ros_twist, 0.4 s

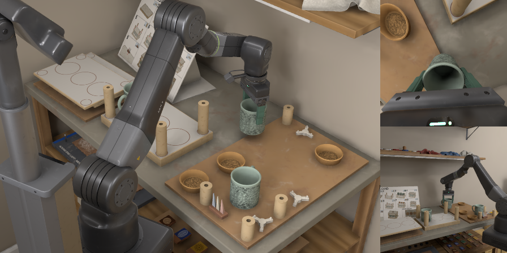R 674 -129 98, 0 0 -100, 65 76 0, 83. Base. Camera -771 -671 1142, 72 38 -58, 47 -88 1

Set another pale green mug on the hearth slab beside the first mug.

twist: {linear: {x: 0.048, y: 0.109, z: 0.014}, angular: {x: 0.00, y: 0.00, z: 0.73}}
gripper: {position: 0.073}
cmd_vel: {linear: {x: 0.000, y: 0.000}, angular: {z: 0.000}}
